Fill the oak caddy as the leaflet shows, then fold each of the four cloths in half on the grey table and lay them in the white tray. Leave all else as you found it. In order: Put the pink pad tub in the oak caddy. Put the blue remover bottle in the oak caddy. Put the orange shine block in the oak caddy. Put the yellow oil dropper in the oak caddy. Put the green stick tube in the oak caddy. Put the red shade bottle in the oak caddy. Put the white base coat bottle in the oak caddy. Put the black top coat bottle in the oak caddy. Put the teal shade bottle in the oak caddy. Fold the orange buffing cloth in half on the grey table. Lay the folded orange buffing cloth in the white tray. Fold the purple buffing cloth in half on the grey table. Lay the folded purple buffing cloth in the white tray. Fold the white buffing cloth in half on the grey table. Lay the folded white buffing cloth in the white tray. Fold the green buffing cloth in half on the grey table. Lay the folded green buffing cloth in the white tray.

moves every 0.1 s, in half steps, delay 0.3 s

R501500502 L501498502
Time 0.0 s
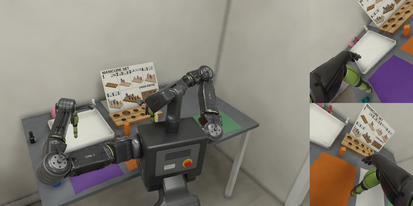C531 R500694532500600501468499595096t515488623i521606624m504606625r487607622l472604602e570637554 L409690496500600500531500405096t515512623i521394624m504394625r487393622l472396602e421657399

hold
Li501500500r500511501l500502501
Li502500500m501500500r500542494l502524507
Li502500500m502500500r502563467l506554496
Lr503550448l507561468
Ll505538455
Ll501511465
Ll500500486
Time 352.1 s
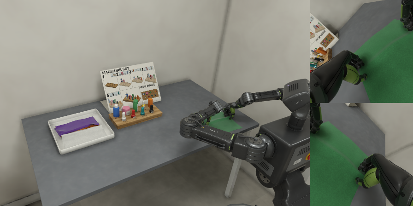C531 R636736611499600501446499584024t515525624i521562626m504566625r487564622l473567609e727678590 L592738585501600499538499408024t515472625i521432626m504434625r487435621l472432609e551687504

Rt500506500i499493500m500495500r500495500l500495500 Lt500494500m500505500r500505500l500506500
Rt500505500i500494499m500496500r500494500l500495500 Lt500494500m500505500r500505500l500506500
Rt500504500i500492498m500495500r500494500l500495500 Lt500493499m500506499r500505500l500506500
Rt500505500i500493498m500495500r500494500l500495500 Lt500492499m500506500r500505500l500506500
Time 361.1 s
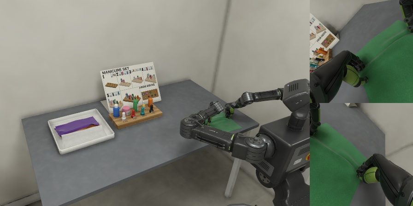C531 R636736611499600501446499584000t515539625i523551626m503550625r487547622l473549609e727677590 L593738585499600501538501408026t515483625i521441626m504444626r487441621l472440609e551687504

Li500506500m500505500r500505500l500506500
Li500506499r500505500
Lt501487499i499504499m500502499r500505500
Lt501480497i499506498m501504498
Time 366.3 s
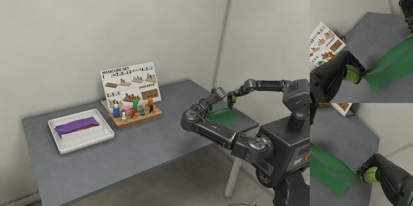C531 R636712612500600500447500584000t514541624i522549625m504550625r487547622l473549609e727666589 L592715586500600500538500408000t515467624i517452625m504455625r487453622l472451610e551675504

R498460504 L498458501
R498470501 L498468501
R498478501 L498478501
R500488500 L500488500
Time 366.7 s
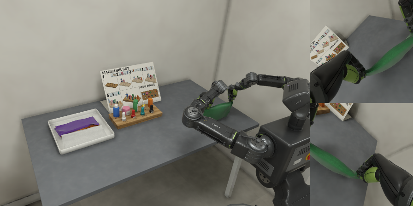C531 R635702613500600501446500584000t514541624i522549625m504550625r487547622l473549609e726663588 L592704587500600500538500408000t515467624i517452625m504455625r487453622l472451610e553671505

hold
hold
hold
hold
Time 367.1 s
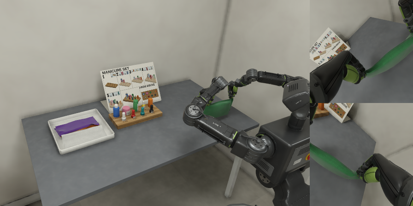C531 R635697613500600500446500584000t514541624i522549625m504550625r487547622l473549609e725661588 L591700587500600500538500408000t515467624i517452625m504455625r487453622l472451610e553668506

hold
hold
hold
hold
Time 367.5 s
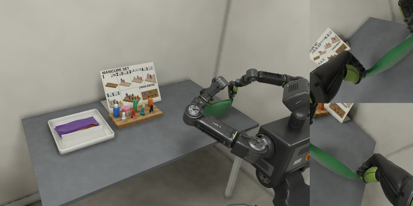C531 R635697613500600500446500584000t514541624i522549625m504550625r487547622l473549609e725661588 L591700587500600500538500408000t515467624i517452625m504455625r487453622l472451610e553668506

hold
hold
hold
hold
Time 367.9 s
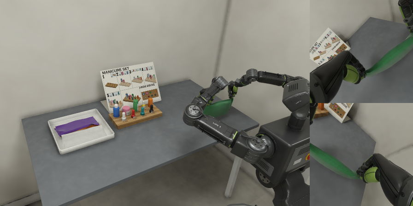C531 R635697613500600500446500584000t514541624i522549625m504550625r487547622l473549609e725661588 L591700587500600500538500408000t515467624i517452625m504455625r487453622l472451610e553669506

hold
hold
hold
hold
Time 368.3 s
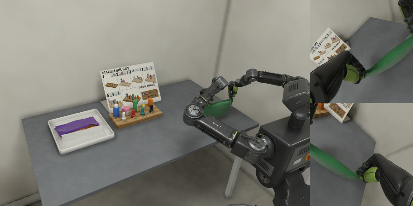C531 R635697613500600500446500584000t514541624i522549625m504550625r487547622l473549609e725661588 L591700587500600500538500408000t515467624i517452625m504455625r487453622l472451610e553669506

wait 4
R495498507 L497498506
R489498518501500502500 L489498518503500501500
R485498530504500502500e487498501 L485498530504500502500
R482498536506500503500 L480498537506500503500
R481496539507500505500 L478498538506500503500
R479500540507500505500 L478498538506500503500e509498511
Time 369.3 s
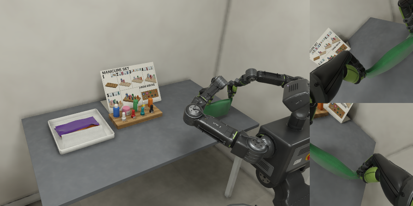C531 R634697615500600501446499584000t514541624i522549625m504550625r487547622l473549609e724661588 L591700589500600501538501408000t515467624i517452625m504455625r487453622l472451610e554669506

R479502540507500505500 L480502537509500504500
R480508537506500503500 L480504537509500504500
R482510536507500505500 L480510537509500504500
R482514533508500507500 L482514536509500504500
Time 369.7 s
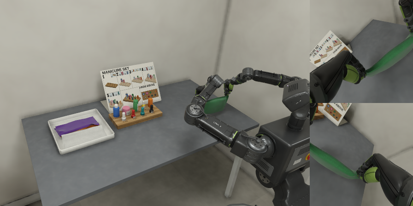C531 R629697624497600505447494584000t514541624i522549625m504550625r487547622l473549609e720662588 L586700598498600505538505408000t515467624i517452625m504455625r487453622l472451610e556669509

R485524527510500506500 L485524527512500505500
R491534517511500507500 L490534515512500505500
R500540500511500507500 L498540501512500505500
R507540489511500507500e520516502 L506540490512500505500
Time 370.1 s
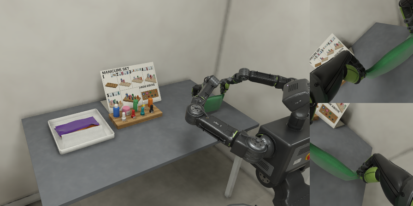C531 R625700633493599510447488584000t514541624i522549625m504550625r487547622l473549609e716665589 L581702607495599511538512408000t515467624i517452625m504455625r487453622l472451610e557671512

R510538478510500506500e522516501 L510540478509500504500
R515536473507500505500e522518501 L512538472506500503500
R515536470505500504500 L514536471506498503500
R515536470505500504500e512510500 L515536473506500503500e489516485
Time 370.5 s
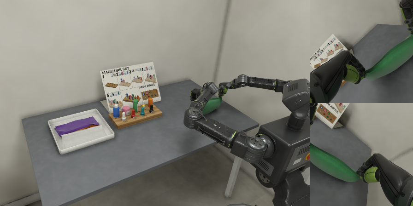C531 R624709635489598518448479582000t515543624i522547624m504551626r487547622l473549609e719669590 L581711609492598519537521410000t515467624i517452625m504455625r487453622l472451610e555677510

R515536470504500502500e519524501 L515536473505500501500
R515534470505500501500e519528501 L514536471505500501500
R516536472506500503500 L515538470505500501500
R514534471505500504500 L515536470506500503500
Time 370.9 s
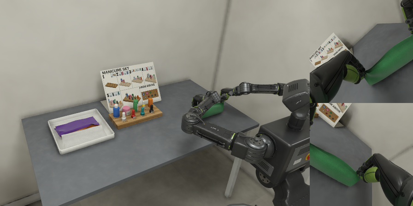C531 R627717629485596522448473581000t514543624i522548625m504551626r487547622l473549609e724672590 L583719603490596525537527411000t515467624i517452625m504455625r487453622l472451610e552682506

R514534471505500504500 L514534471506500503500
R515534470 L514534471
R514530471503500501500 L515532473503500501500
R513524474503500501500 L514526476
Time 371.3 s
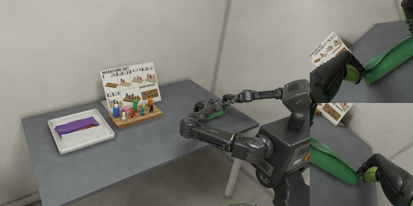C531 R629724624484595526449469580000t514543624i522548625m504551626r487547622l473549609e728678590 L586726598489595528537530412000t515467624i517452625m504455625r487453622l472451610e550687503

R511516480 L510516481
R508510486 L505510485
R504504491 L504504491
hold
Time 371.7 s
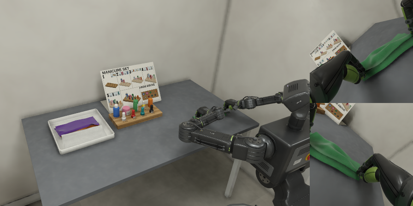C531 R632732618482594529450466579000t514543624i522548625m504551626r487547622l473549609e731683590 L589734592487594531536534413000t515467623i517452625m504455625r487453622l472451610e549692501

hold
L499498498501500502500
hold
hold
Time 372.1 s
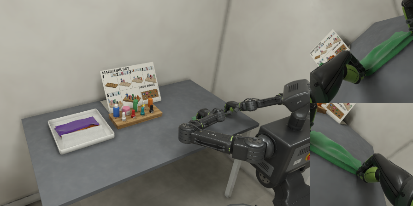C531 R634733616482594529449466579000t514543624i522548625m504551626r487547622l473549609e731684590 L590736590487594531536534413000t515467623i517452625m504455625r487453622l472451610e549693500

L502498499
hold
Rt503509496i499498499m500501499r499507501l498507502 L501498497499500498500t501491497i503505498m500496500r499493501l498493501
R501496497497500499500t501488500i500516502m500513500r499518502l497522502 L501496497496500498500t500507500i503487502m500480502r499482502l497482502e498486501
R502494496493500495500t501473501i501533502m500524501r499532501l499530501 L502492496492500498500t500520501i503472502m500470502r498469501l500470500e500484504
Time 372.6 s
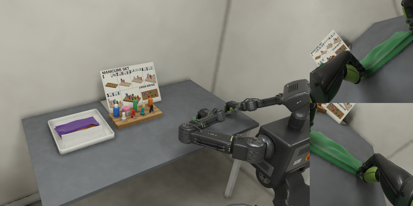C531 R634733616482594529449466579000t514543624i522548625m504551626r487547622l473549609e731684590 L590736590487594532536534413000t515467623i517452625m504455625r487453622l472451610e549693500

R502492496489500493500t501468501i502531500m500527499r500527499l502527498 L504490495489500497500t499524501i501469500m500471500r501477500e500486504
R501490495488500491500i499520498m500518499r502516498 L503490494487500494500t500516501i501480499r502488498l502486499e504486507
R502488492486500492500m500509499r502506498 L502488492484500493500i500490499m500491499r502492498l502492499
R503486494482500489500t500497500 L501486495482500492500
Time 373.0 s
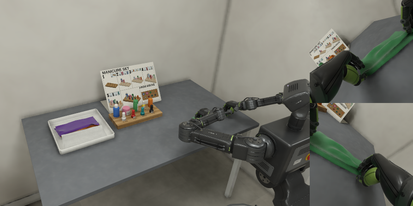C531 R634733616484595525449470581028t515526625i523571627m504569626r486572624l470574611e731683590 L590735590488595528536530412031t515478624i521433627m504431627r486429623l470427611e549691501

R502488496481500488500i499500500 L501488497479500491500l501497499
R499488498481500488500 L502490499479500491500
R498490501481500488500 L501490502479500491500
R499494503484500488500e482482501 L499494503482500492500
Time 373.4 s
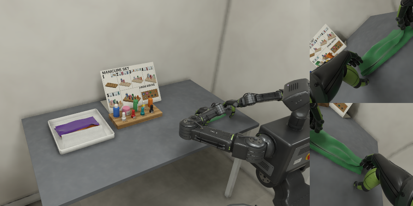C531 R635731614491599514447484583056t515511624i521583625m504582625r488582621l473584609e730679590 L591733588494599515538516409056t515489625i521418626m504418625r488418621l472416610e550688502

R499496503488500491500 L498496501485500495500
R498498501490500494500 L498498501490500494500
R498498501491500496500 L499498503493500495500
hold
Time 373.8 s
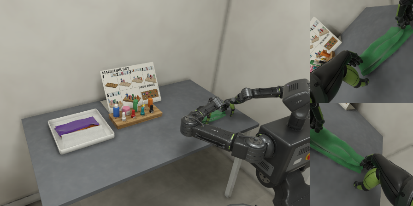C531 R635730615500600501446499584056t515511624i521582625m504583625r488582621l473584609e726675590 L591732588500600500538501408056t515489625i521418626m504418625r488417621l472415609e551685505

L500498500497500499500
L501498497
hold
Rt500505500i500495500m500495500r500495500l500495500 Lt500495500i500504500m500505500r500505500l500505500
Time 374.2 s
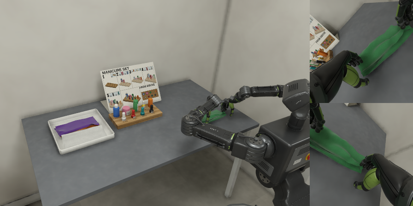C531 R634730615503600495446505584056t515511624i521582625m504583625r488582621l473584609e724674590 L591732589502600495538495408056t515489625i521418626m504418625r488417621l472415609e552685506

R498498501t500512500i500488500m500488500r500488500l500488500 L500498500501500502500t500487500i500511500m500512500r500512500l500512500
R498496504503500501500t500512500i500488500m500488500r500488500l500488500 L498498501503500501500i500512500m500512500r500512500l500512500
R496496505t500511500i500488500m500488500r500488500l500489500 L497496502503500501500t500497500i500502500m500501500r500506500l500505500
R495496503504500502500t500510500i500488500m500488500r500488500l500488500 L497496502t501492498i500505499m500502499r500503500l500503500
R497496502t500510500i500488500m500488500r500488500l500488500 L499496503503500501500t500499500i500503500m500501500
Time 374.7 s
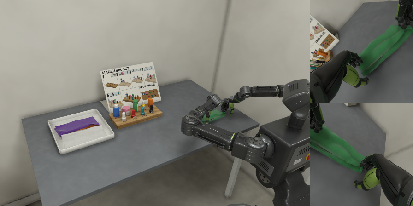C531 R634730615502600496446505584046t515516625i521577625m504577625r488577621l473579609e724674590 L591732589502600495538495408046t515484625i521422626m504423625r488422621l472421609e552685506

R498498504503500501500t500511500i500495500m500495500r500495500l500495500 L499496503t500492498i500508499m500505499
R498498504504500502500t500504500i500496500m500495500r500496500l500496500 L498496501503500501500t499501500i500501500m500502500
R497498502t500502500i500499500m500499500r500497500l500497500 L497496502t500495499i500503499e502492503
R498496504503500501500t500504498i500495499m500497499r500493500l500493500 L498498501501500502500t500503501i500498500
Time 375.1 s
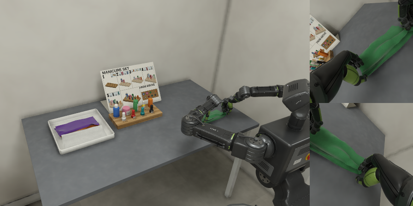C531 R633730616501600498446503584020t515528625i521563626m504563625r488563622l473565609e723675590 L590732590502600496538496408032t516475624i521429625m504428625r488430621l472428609e552685506

R496496505503500501500t500502500i500499500m500499500r499500500l500498500 L498498501
R496498505504500502500t500505498i500497499m500498499r500496500l500496500 L498498501503500501500
R498498504t501508497i500496498m500498499 L499498503
R498498504504500502500t500499500i500501500m501500500r500502500l500503500 L499498503503500501500
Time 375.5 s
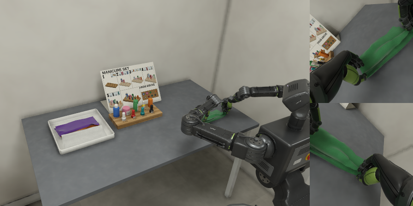C531 R632729617500600500446500584007t515536624i521557625m504558625r488556622l473558609e723675591 L590732591501600498538498408025t515472623i521433625m504431625r488430621l472429609e552684506

R497498502m500501501 L498498501
R497500502503500501500 L498498501503500501500
R498498504504500502500t500498501 L498498501
R499504503 L498504501
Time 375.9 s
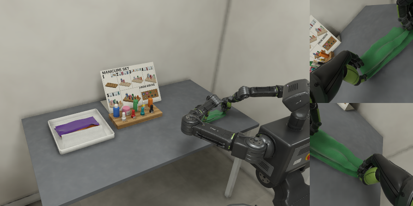C531 R631729619499600502446497584000t516541622i521554624m504556624r488553622l473555609e723675591 L589732591500600499538499408029t515475624i521432625m504431625r488430621l472429609e552684506

R500510500 L499510498
R499514498 L501516497
R499514498 L501516497
R501514497 L500514500
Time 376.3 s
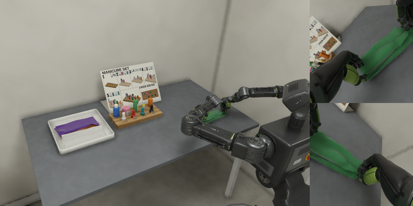C531 R631730620498600504446495584005t515537624i521557625m504557625r487557622l473559609e723676591 L589732592500600500538500408029t515475624i521432625m504431625r488430621l472429609e552684506

R501514497 L500512500
R502510499 L502510499
R502508499 L501508497
hold
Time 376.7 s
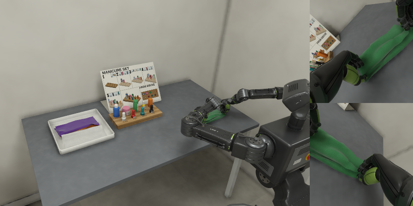C531 R631733620498600504446495584005t515537624i521557625m504557625r487557622l473559609e722678591 L589736592500600500538500408029t515475624i521432625m504431625r488430621l472429609e552686506

R501502497e496498500 L499502498
R501502497i501501501e496496500
Ri501502501
hold
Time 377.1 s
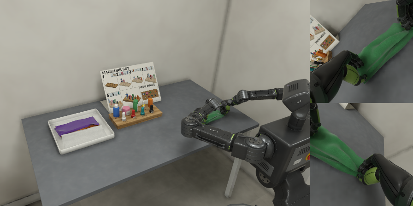C531 R631735620497600504446495584005t515537624i521556625m504557625r487557622l473559609e722679591 L589738592500600500538500408029t515475624i521432625m504431625r488430621l472429609e552688506

Ri500502501
Rm501500500
Ri500503501 Lt499500500
hold
R501502497504500502500 L502500499501500502500
R501502497510500506500
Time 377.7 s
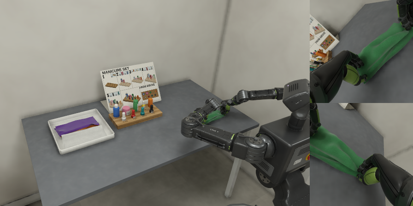C531 R631735620497600504446495584005t515536624i521556625m504557625r487557622l473559609e722678591 L589738592500600500538500408029t515475624i521432625m504431625r488430621l472429609e552688506

R501502497510500506500
Ri500504501m499501500 L499500498
hold
hold
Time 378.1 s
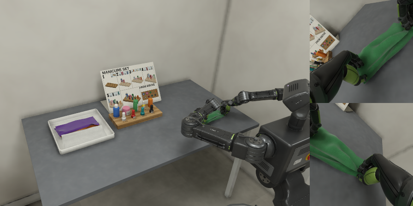C531 R631735620495600508447491584005t515536624i521556625m505557625r487557622l473559609e723679591 L589738592500600501538501408029t515475624i521432625m504431625r488430621l472429609e553688506

R498500501497500499500t500495500i500509501m500505500r500505500l500505500 L501500497t500506500i500494500m500495500r500495500l500494500
R496500505496500498500t500483500i500524500m500514500r500512500l498516500 Lt500511500i500491500m500492500r500492500l500491500
R494500506496500498500t500472500i500539498m500527500r500526500l500522501 L501502495t500512500
R494500506496500498500i500538496r500521500l500523500 Lt500511500
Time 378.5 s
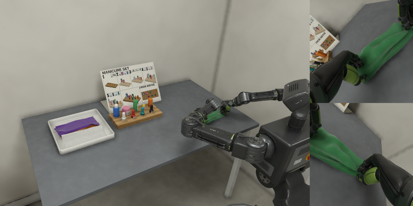C531 R631735620494599510447489584006t515536624i521556625m504558625r487557622l473559609e724679591 L589738592500600501538501408029t515475624i521431625m504431625r488430621l472429609e552688506

R496500505t500484500i500526495m500514500 L503500494
R496500505499500498500t500489499i500500501r500507499l501506499 Lt500509501
R498500504499500498500t500491499i500488503r500504500
R498498504499500498500i500487503
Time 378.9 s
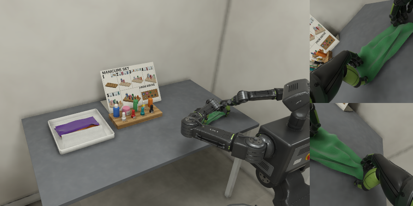C531 R629736622496600507446492584062t515513624i521596623m504584625r487582622l472586610e722679591 L589738592500600501538501408045t515483624i521423625m504423625r488422621l472420609e552688506

R496498505t500495500i500493501l500501500 Lt500497500i500501500r500505500l500505500
R496498505500500500500t500498501 Lt501490499i500503500m500501500
R496498505t500503501 Lt501485498i500506500m501503500
R497498506497500499500t500505500i500499500 Lt501485498i500506500l500502500
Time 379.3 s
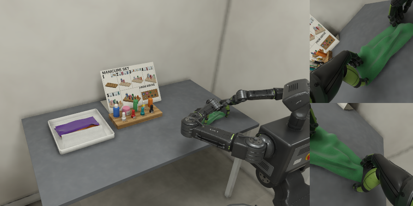C531 R629736623497600505447494584068t515503624i521588625m504586626r487587622l473589609e721679591 L589738591500600501538501408049t515487624i521423625m504423625r488422621l472420609e552688506

R497498506t500506500 Lt500491499m500504500r500503500l500503500
R496498505 Lt500498500i500503500m500504500r500504500l500505500
R498498504t500501500 Lt500501501r500505500
R498496504 Lt500502501r500504500l501504500
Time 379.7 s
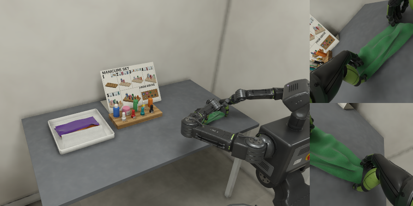C531 R628736624497600504446495584066t515506624i521587625m504586626r487587622l473588609e719679591 L589738591500600501538501408032t516473623i521428625m504425625r488427621l472425609e552688506

R498498504 Lm500502500r500503500
R498498504 Lr500502500l500503500
R498498504
R498498504500500500500 Lr500501500
